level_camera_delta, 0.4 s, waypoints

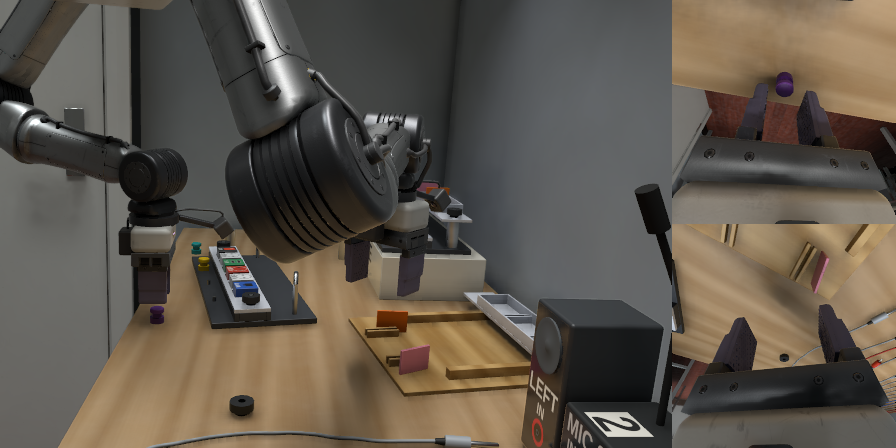R 73 239 799, 0 100 0, 79 0 -61, 69. L -251 312 915, 0 100 0, 15 0 -99, 35. Camera 362, 1 21 98, 100 -6 0

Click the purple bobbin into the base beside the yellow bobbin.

R500500500 L500524500
